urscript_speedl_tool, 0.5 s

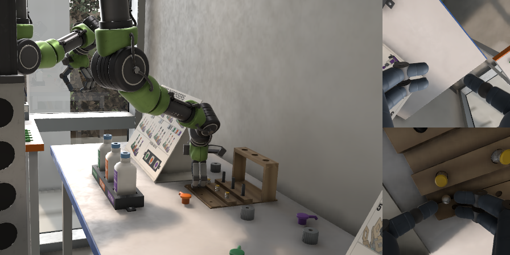R 39 457 1313, 0 100 0, 14 0 -99, 21, tips 0 -20 130, 12 18 131, -12 18 131. L -406 222 1617, 0 100 0, -90 0 43, 45, tips 0 32 130, 12 -31 131, -12 -31 131. Base. Camera 464, 1 20 98, 100 -5 0

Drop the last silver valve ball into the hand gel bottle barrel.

speedl(in_tool([-0.002, -0.001, 0.005, 0.00, 0.00, 0.00]), a=5) # right
rq_move(249) # right
set_thumb([0.000, 0.014, 0.000]) # right
set_index([0.000, -0.015, 0.000]) # right
set_middle([0.000, -0.015, 0.000]) # right
speedl(in_tool([0.000, 0.000, 0.000, 0.00, 0.00, 0.00]), a=5) # left
rq_move(164) # left
set_thumb([0.000, 0.000, 0.000]) # left
set_index([0.000, 0.000, 0.000]) # left
set_middle([0.000, 0.000, 0.000]) # left
set_base([0.000, 0.000, 0.000])
